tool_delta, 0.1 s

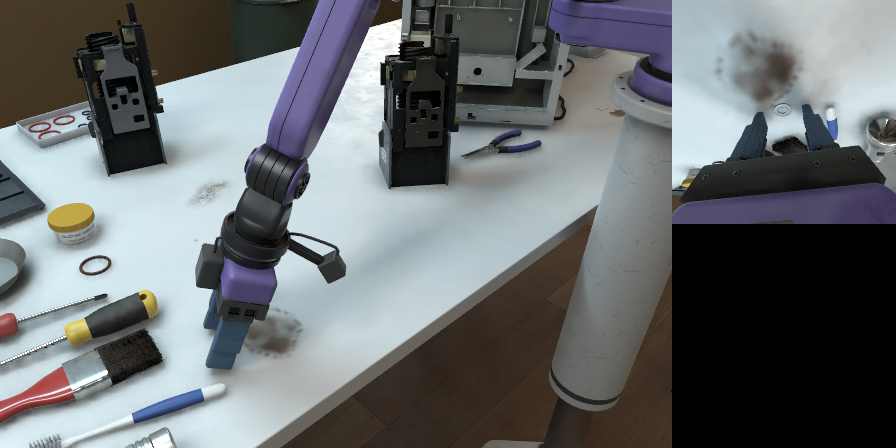R -130 484 478, -35 94 -8, 22 0 -98, 50. Camera 1260, 0 57 82, 100 0 0

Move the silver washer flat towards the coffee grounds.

R500500500500500500466
